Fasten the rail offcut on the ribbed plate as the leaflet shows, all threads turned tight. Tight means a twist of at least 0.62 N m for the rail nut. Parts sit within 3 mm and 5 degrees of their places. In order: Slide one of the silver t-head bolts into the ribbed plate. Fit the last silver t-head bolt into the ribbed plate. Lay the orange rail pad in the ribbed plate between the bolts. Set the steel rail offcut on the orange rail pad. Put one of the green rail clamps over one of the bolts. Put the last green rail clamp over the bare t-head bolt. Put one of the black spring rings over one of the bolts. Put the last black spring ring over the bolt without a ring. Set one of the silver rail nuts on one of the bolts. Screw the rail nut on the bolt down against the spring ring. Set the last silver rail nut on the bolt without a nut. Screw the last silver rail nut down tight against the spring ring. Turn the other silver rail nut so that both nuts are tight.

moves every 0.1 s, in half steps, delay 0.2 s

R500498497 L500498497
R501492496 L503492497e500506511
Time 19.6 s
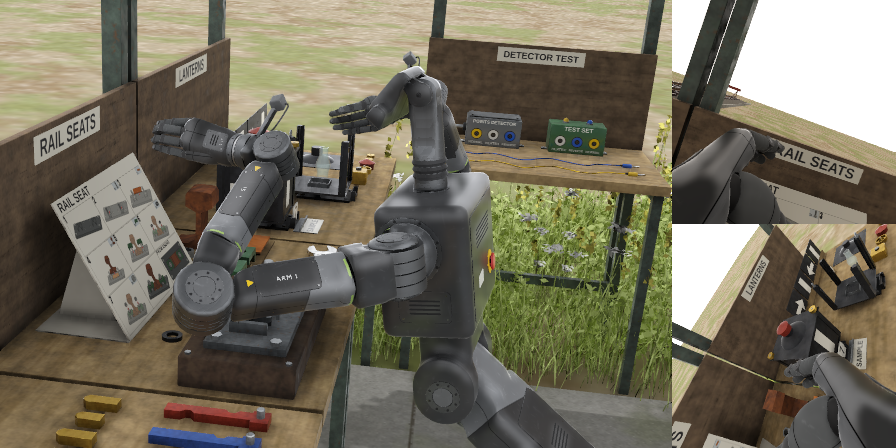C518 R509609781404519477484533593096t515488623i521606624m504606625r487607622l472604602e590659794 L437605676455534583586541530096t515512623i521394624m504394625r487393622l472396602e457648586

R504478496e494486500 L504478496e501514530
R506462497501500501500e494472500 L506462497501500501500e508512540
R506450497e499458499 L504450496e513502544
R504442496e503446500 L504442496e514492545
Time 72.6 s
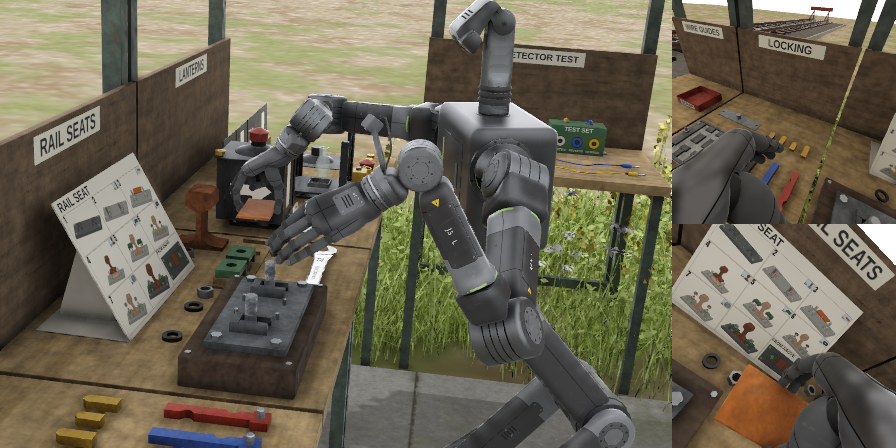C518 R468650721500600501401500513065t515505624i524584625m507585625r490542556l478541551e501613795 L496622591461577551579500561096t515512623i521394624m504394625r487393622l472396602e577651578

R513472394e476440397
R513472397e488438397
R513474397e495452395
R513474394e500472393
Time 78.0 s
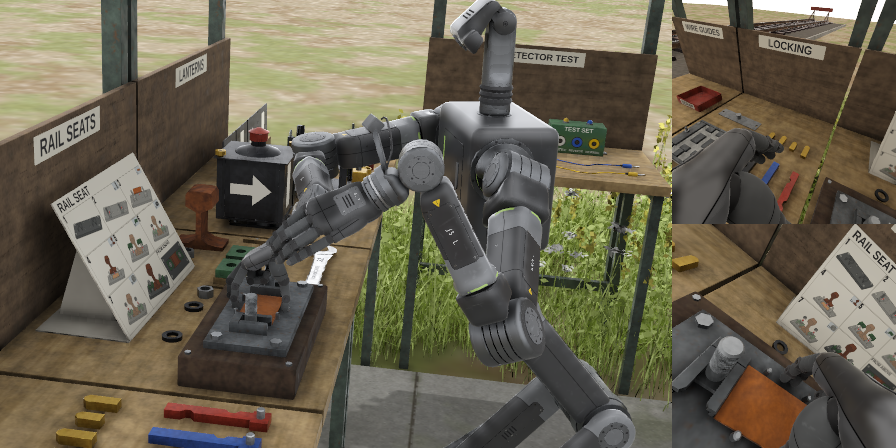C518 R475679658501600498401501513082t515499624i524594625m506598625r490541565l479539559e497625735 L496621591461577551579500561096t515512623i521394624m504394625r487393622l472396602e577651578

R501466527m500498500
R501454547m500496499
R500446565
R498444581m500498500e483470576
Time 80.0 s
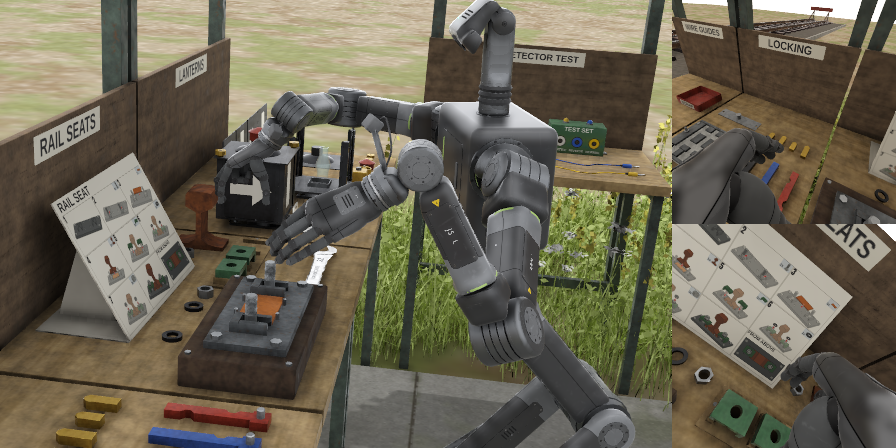C518 R456653748504600495401505512085t515497624i524597625m506597625r490541566l479539559e517612817 L496621591461577551580500561096t515512623i521394624m504394625r487393622l472396602e577651578

R452496599499500499500
R450496597
R446494596
R447492586499500501500
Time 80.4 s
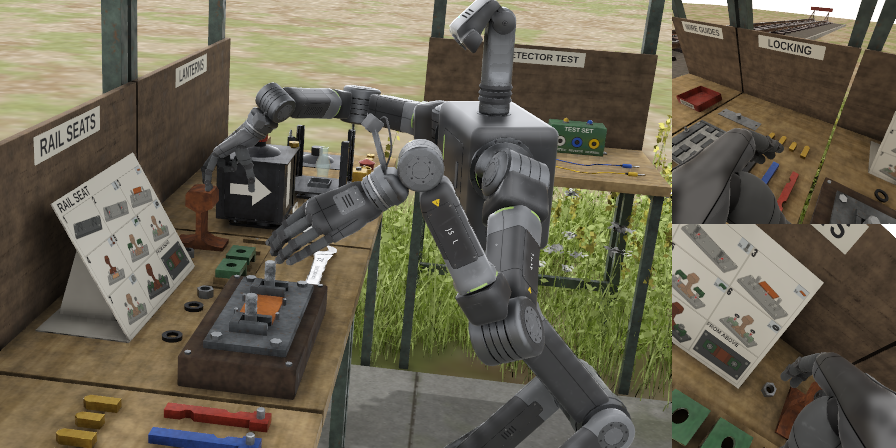C518 R447652766505600495401506511085t515497624i524597625m506597625r490541566l479539559e523611823 L496621591461577551580500561096t515512623i521394624m504394625r487393622l472396602e577651579

R455490573
R466490556
R476492538500500500500
R486496520
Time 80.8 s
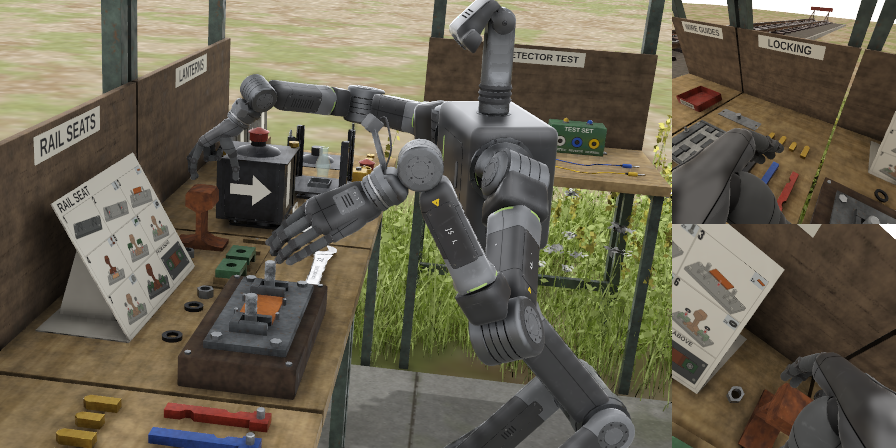C518 R437651783505600494401506511085t515497624i524597625m506597625r490541566l479539559e526612825 L496621591461577551580500561096t515512623i521394624m504394625r487393622l472396602e577651579

hold
R500498503
hold
hold
hold
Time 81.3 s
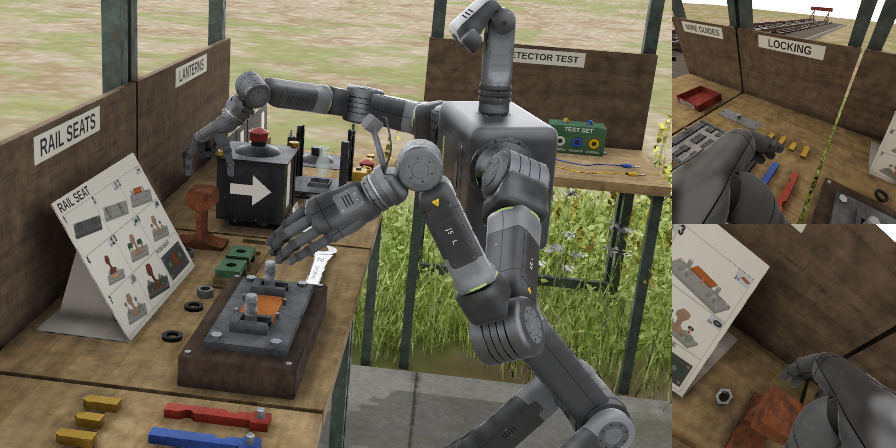C518 R434650787505600494401506511085t515497624i524597625m506597625r490541566l479539559e525612825 L496621591461577551580500561096t515512623i521394624m504394625r487393622l472396602e577651579

Rt500498500i499503500m500502500r500500503l500500501
Rt500494500i498506500m499505501r499499523l501498514
Rt500492499i498507499m498508500r497522549l499510538
Rt501493499i498505499m498507500r495552552l494540547
Rr498565531l491561530
Rl494552507
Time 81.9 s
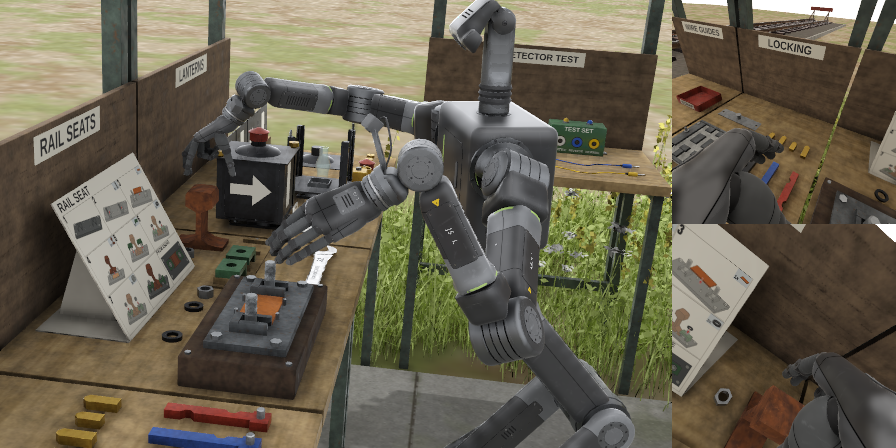C518 R434650787505600494401506511096t515491624i522604625m505602626r489540591l480537576e525612825 L496621591461577551579500561096t515512623i521394624m504394625r487393622l472396602e577651579

Rr502521498l499527494
Rr501507498l500512494
R497502503
R493508510l499506497
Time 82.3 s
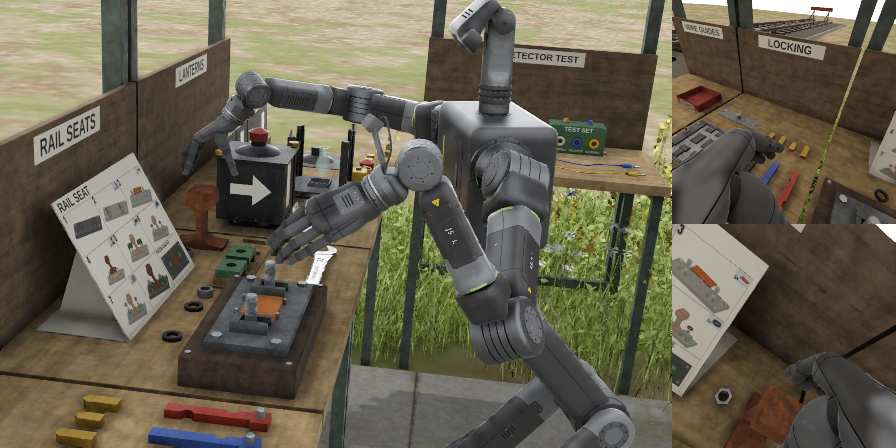C518 R434650787505600494401506511096t516488623i521605624m504606625r487604623l472598606e525612825 L496621591461577551579500561096t515512623i521394624m504394625r487393622l472396602e577651579

R486520520
R477532528e497504497
R474542531501500501500
R479544527
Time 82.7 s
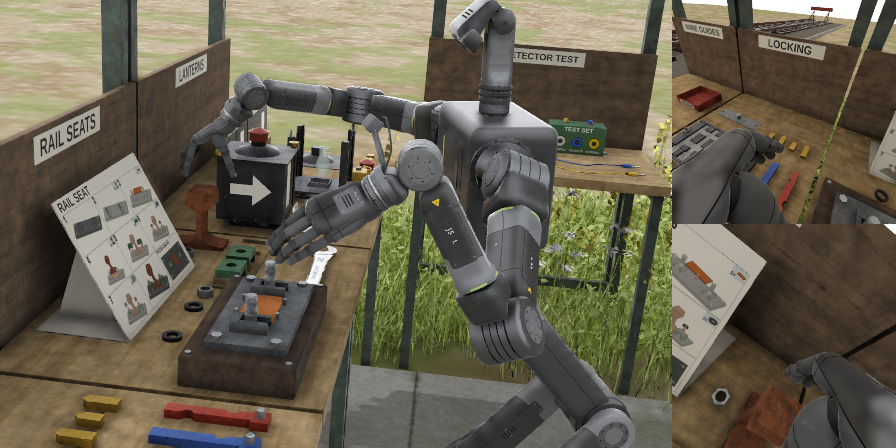C518 R431653790505600494401506511096t516488623i521605624m504606625r488607621l472604602e524612824 L496621591461577551579500561096t515512623i521394624m504394625r487393622l472396602e577651579

R487546516
R496548507
R501548501
R504546499
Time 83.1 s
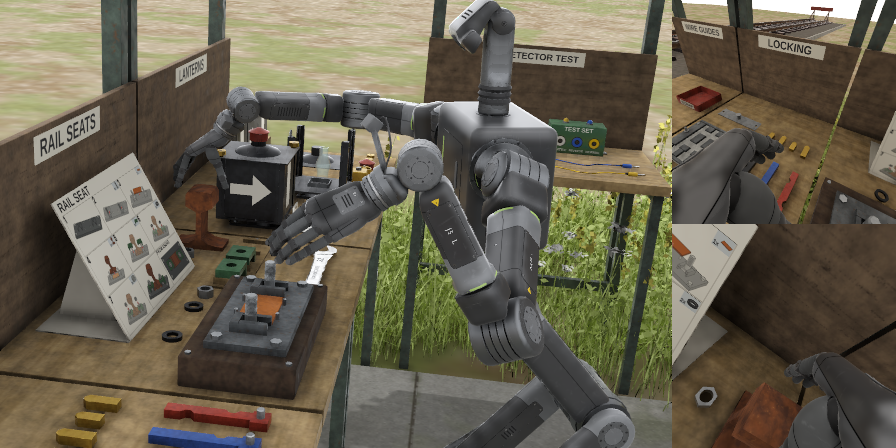C518 R428662795505600494401506511096t516488623i521605624m504606625r488607621l472604602e523615823 L496621591461577551579500561096t515512623i521394624m504394625r487393622l472396602e577651578

R503538497
R503530497
R503524497
R501516499
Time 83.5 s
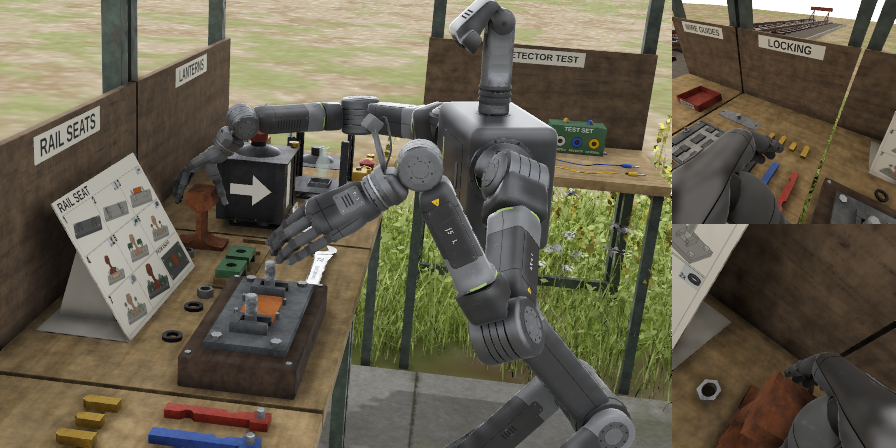C518 R428672795505600494401505511096t516488623i521605624m504606625r488607621l472604602e524618823 L496621591461577551579500561096t515512623i521394624m504394625r487393622l472396602e577651578

hold
R501500501
Rt499508502i500497501m500498500r500497500l500498501
Rt499510501i500495501m500496500r500495500l500497502
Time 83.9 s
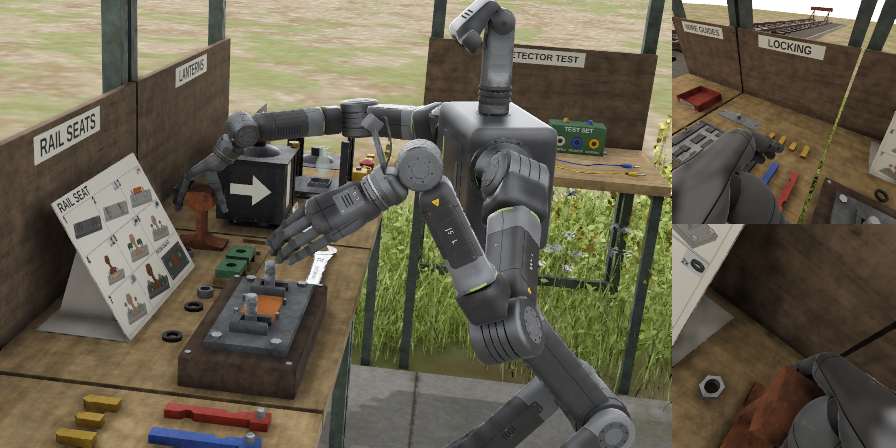C518 R428676795505600494401505511096t516488623i521605624m504606625r488607621l472604602e524619823 L496621591461577551579500561096t515512623i521394624m504394625r487393622l472396602e577651578

Rm500495500r500495500
Rt500505500i500494500m500495500r500495500
Rt500505500i500495500m500495500r500495500l501497502
Rt500506500i500495500m500495500r500495500l501496502
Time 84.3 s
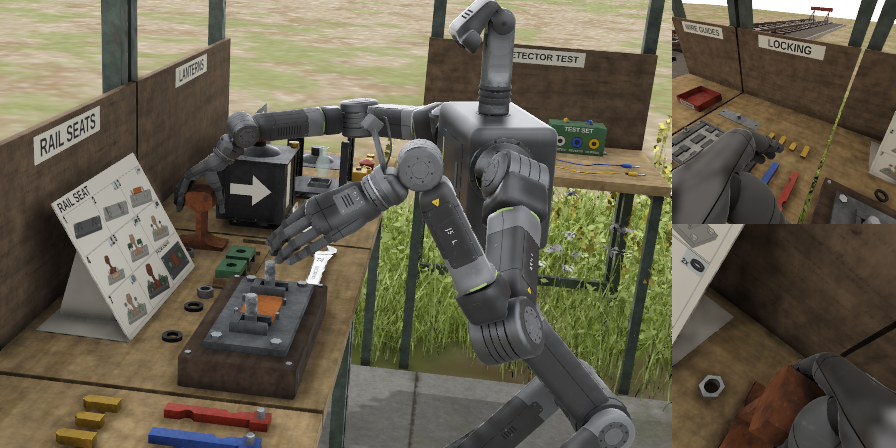C518 R428676795505600494401505511089t515497624i521600625m504601625r488602621l472602604e524619823 L496621591461577551579500561096t515512623i521394624m504394625r487393622l472396602e577651578

Rt500506500i500495500m500495500r500495500
Rt500506500i500495500m500495500r500495500l500498501
Rt500506500i500495500m500495500r500495500l500497502
Rt500506500i500495500m500495500r500495500l500496502
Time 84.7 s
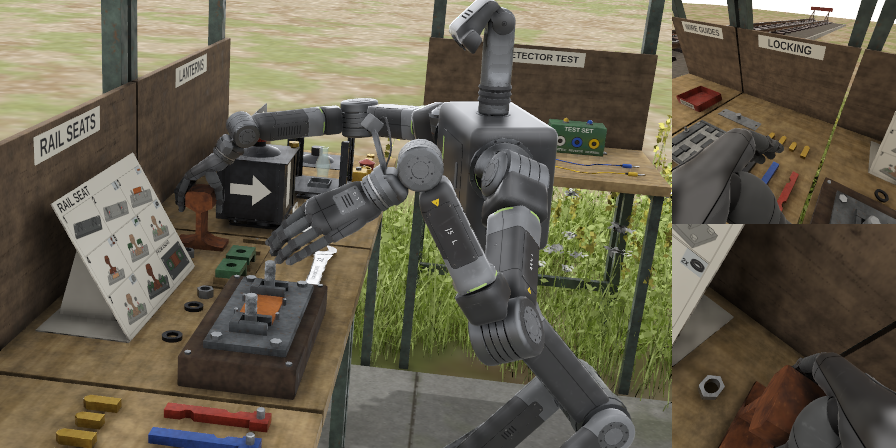C518 R428676795505600494401505511076t515504624i521593625m504595625r488595621l472598606e524619823 L496621591461577551580500561096t515512623i521394624m504394625r487393622l472396602e577651578

Rt500499500i500495500m500495500r500495500l500496502
Rt500498500i500495500m500495500r500495500l500495502
Rt500498500i500495500m500495500r500495500
Ri500495500m500495500r500495500l500496501
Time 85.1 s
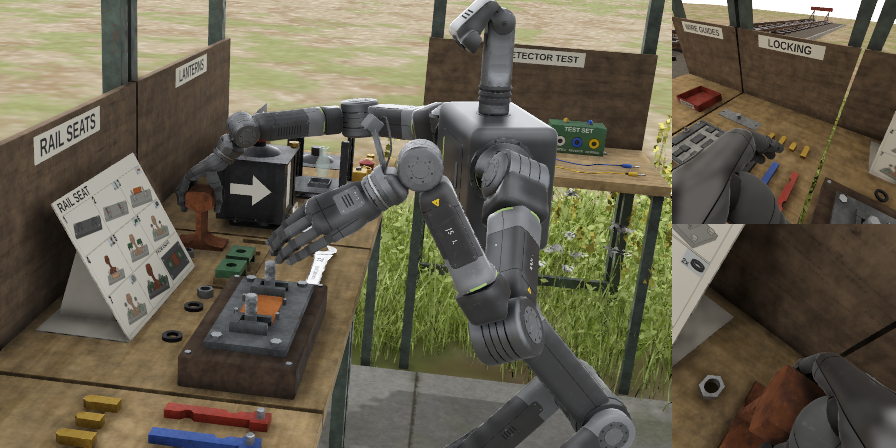C518 R428676795505600494401505511066t515508624i521588625m504590625r488590621l472594608e524619823 L496621591461577551580500561096t515512623i521394624m504394625r487393622l472396602e577651578

Ri500495500m500495500r500495500l500495500
Ri500495500m500495500r500495500l500496500
Ri500495500m500495500r500495500l500495500
Ri500495500m500495500r500495500l500495500
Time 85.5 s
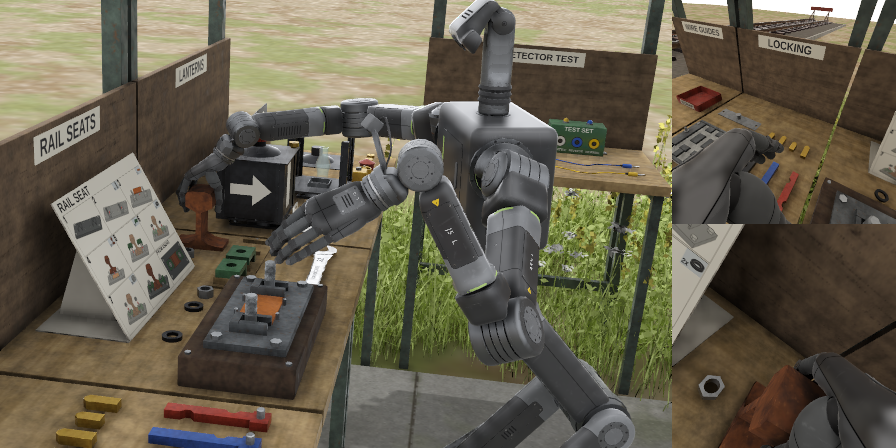C518 R428676795505600494401505511062t515505624i521581625m504583625r488583621l473586609e524619823 L496621591461577551580500561096t515512623i521394624m504394625r487393622l472396602e577651578

Ri501500500m500495500r500495500l500495500
Ri500501500m499495500r500495500l500501500
Rm499495500r500495500
Rm500495500r500495500
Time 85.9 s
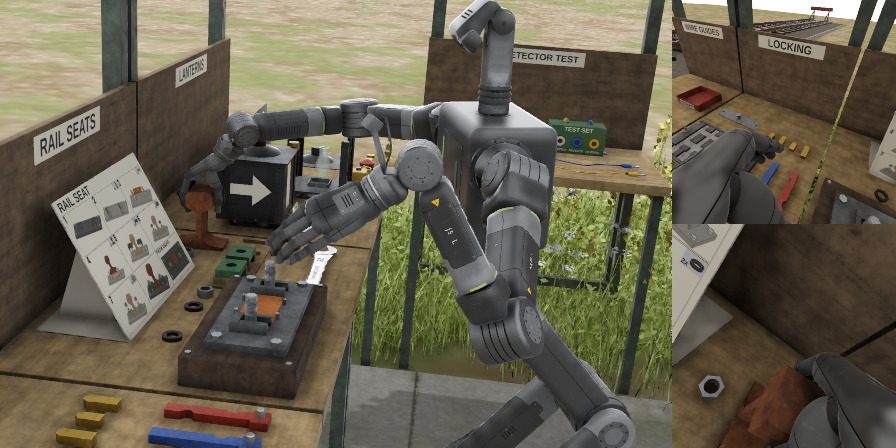C518 R428676795505600494401505511058t515505624i521578625m504577625r488577621l472582609e524619823 L496621591461577551579500561096t515512623i521394624m504394625r487393622l472396602e577651578

Rm500495500r500495500
Rm500495500r500501500
Rm500495500
Rm500497500
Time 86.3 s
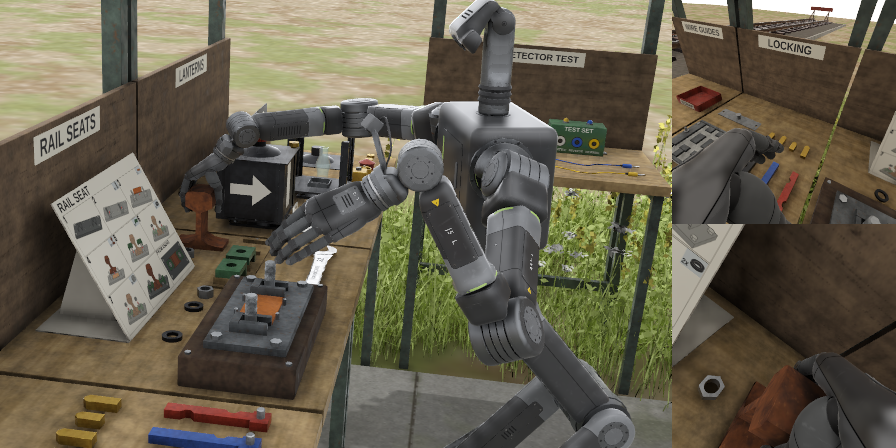C518 R428676795505600494401505511055t515505624i521579625m504571625r488573622l472584609e524619823 L496621591461577551579500561096t515512623i521394624m504394625r487393622l472396602e577651578

Rt501521499i500490499m500496498r500498500l500499500
Rt502541492i500481496m500491496r500495499l500498500
Rt504552484i500474493m501486494r500493499l500497500
R500498500t504548485m501486495r500493498l500496501
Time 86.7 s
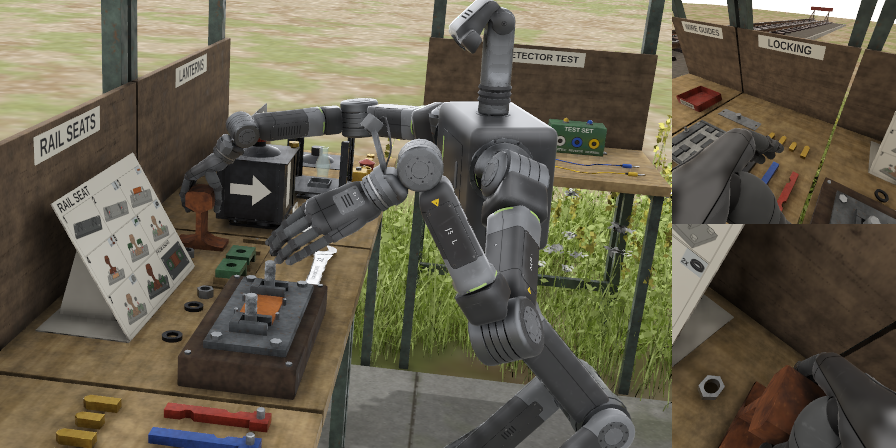C518 R428676795505600494401505511047t515511624i521576625m504568625r488574622l472584609e524619823 L496621591461577551580500561096t515512623i521394624m504394625r487393622l472396602e577651578

Rr500493499l501496501
hold
Ri499478495l501498500
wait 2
R500494500
R500490500
R500484500500502500500
R499476499t503547485m500488496l503498500
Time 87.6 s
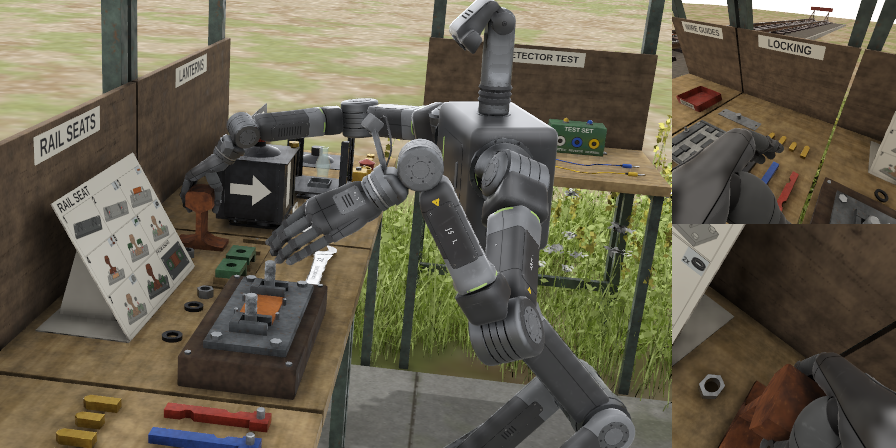C518 R428676795505600494401505510044t516512624i521574624m504567624r488572621l472582610e524619823 L496621591461577551579500561096t515512623i521394624m504394625r487393622l472396602e577651578

R499468499
R499460499l501498500
R499452499
R499446499
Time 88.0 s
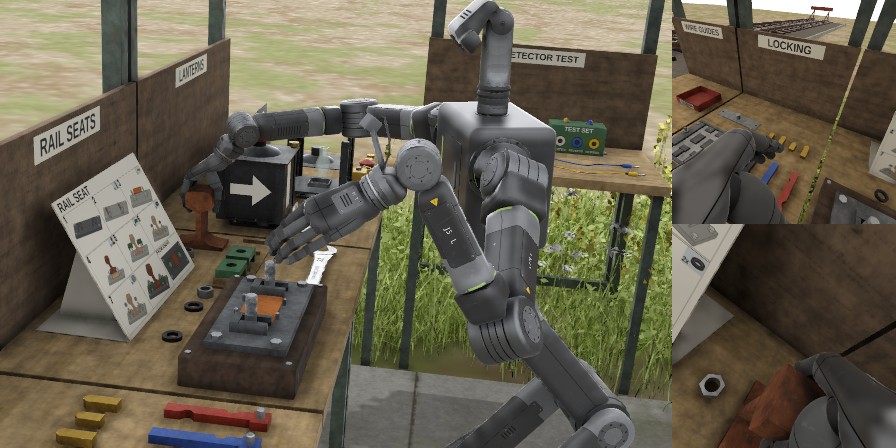C518 R428676795505600495401506511044t516512624i521575624m504568624r488572621l472582609e524619823 L495621591461577551579500561096t515512623i521394624m504394625r487393622l472396602e577651578

R500446494
R503434494
R501442496e496484499
R497450497e494488497
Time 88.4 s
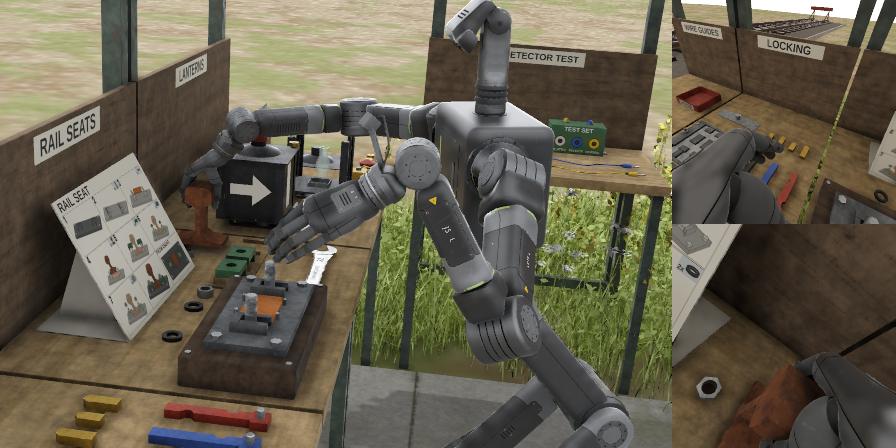C518 R428673795506600494401506511045t517512624i521575624m504568624r487572621l471582609e524618823 L495621592461577551579500561096t515512623i521394624m504394625r487393622l472396602e577651578

Re493494496
hold
hold
hold
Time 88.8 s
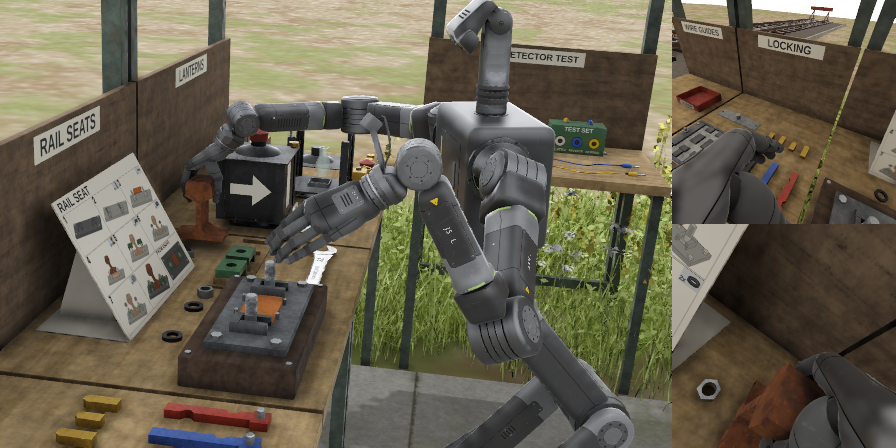C518 R428670795506600494401506511045t517512624i521575624m504568624r487572621l471582609e524617823 L495621592461577551580500561096t515512623i521394624m504394625r487393622l472396602e577651579

R500464494
R500460494
R500458492
R500458492
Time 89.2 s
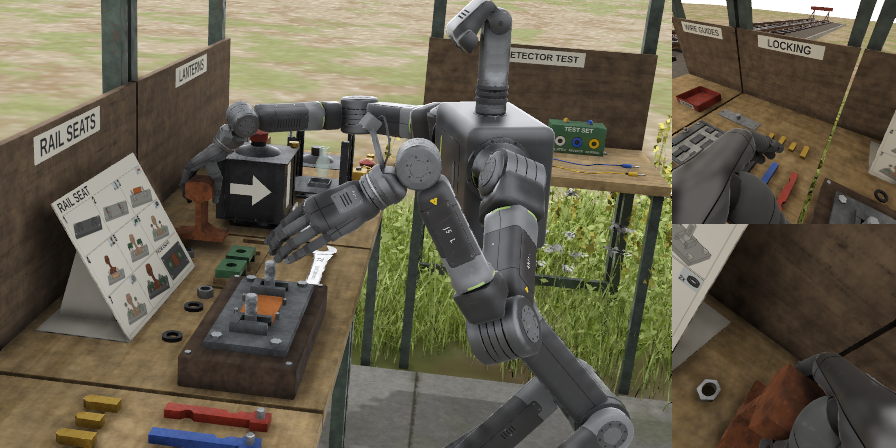C518 R428670795506600494401506511045t517512624i521575624m504568624r487572621l471582609e524617823 L495621592461577551579500561096t515512623i521394624m504394625r487393622l472396602e577651578

hold
R499462496
R500464497e494492497
Re494490497
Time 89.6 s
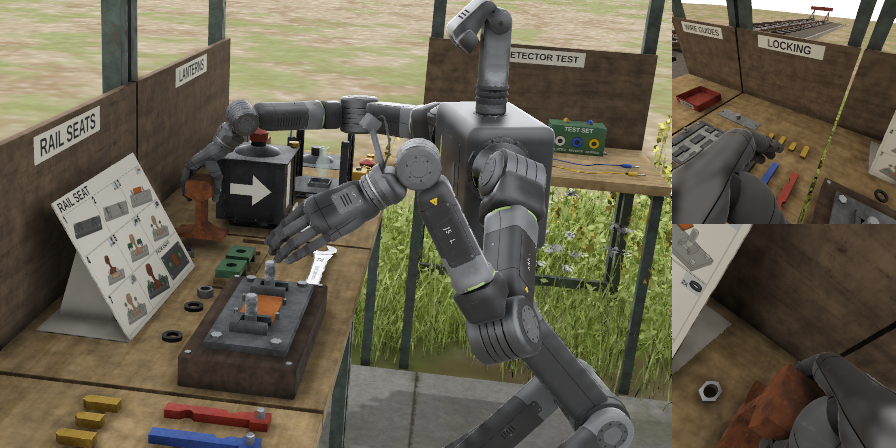C518 R428669794506600494401506511045t517512624i521575624m504568624r487572621l471582609e524617823 L495621592461577551579500561096t515512623i521394624m504394625r487393622l472396602e577651578

hold
hold
R501460493
R503456486
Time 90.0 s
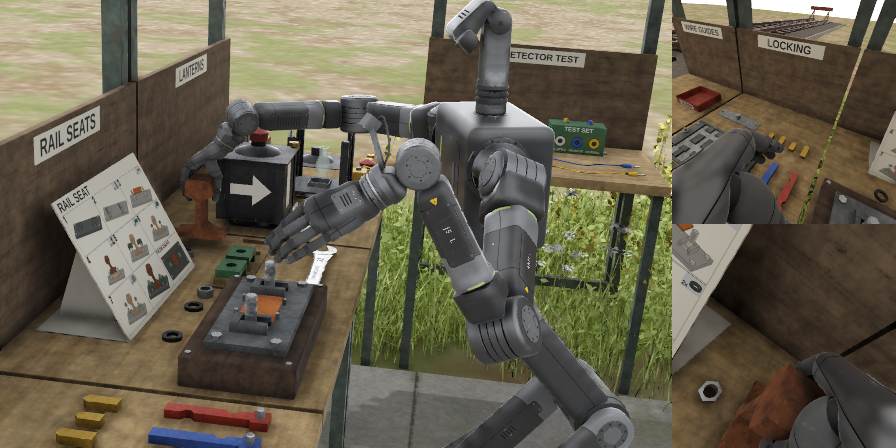C518 R428669794506600494401506511045t517512624i521575624m504568624r487572621l471582609e524616823 L495621592461577551580500561096t515512623i521394624m504394625r487393622l472396602e577651579

R506448477
R509444472
R513438462
R514432455
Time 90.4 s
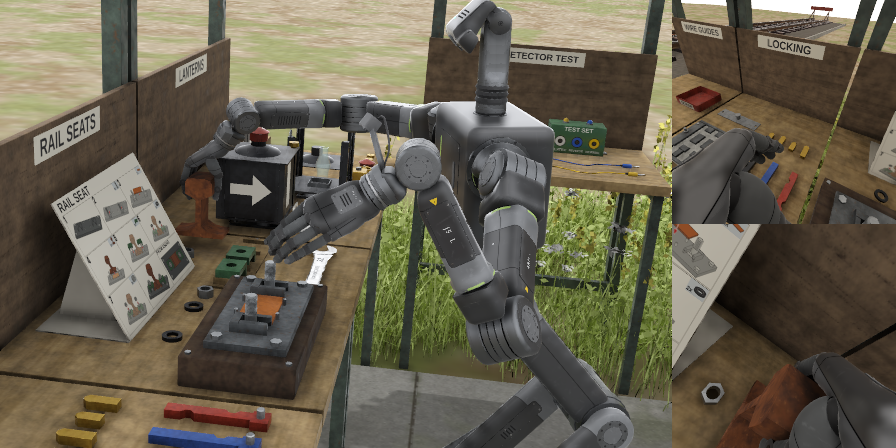C518 R429666792506600494401506511045t517512624i521575624m504568624r487572621l471582609e524616823 L495621592461577551580500561096t515512623i521394624m504394625r487393622l472396602e577651579

R519428445
R520426441501498501500e489482491
R521430436501496501500e487484490
R520432435500492503500e486484489
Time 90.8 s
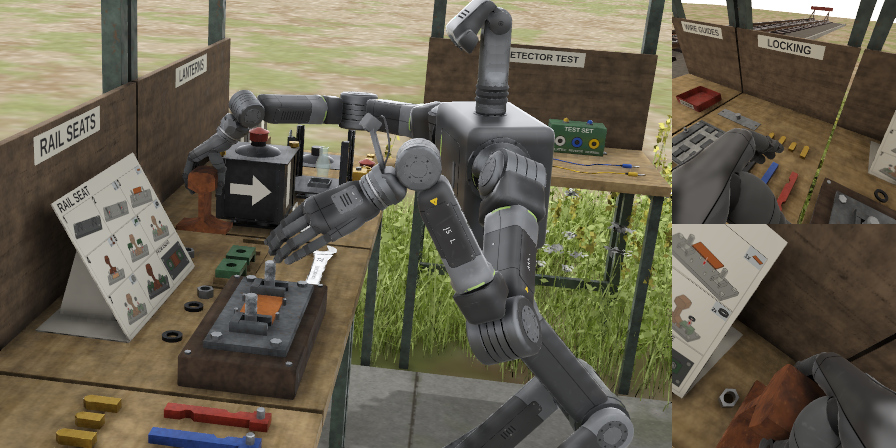C518 R432660784505600494401506511045t517512624i521575624m504568624r487572621l471582609e523614823 L495621592461577551579500561096t515512623i521394624m504394625r487393622l472396602e577651579

R521436434500490503500e486484489
R523438432501486501500e484482487
R524438434501484501500e482484484
R523440432501480501500e482484484
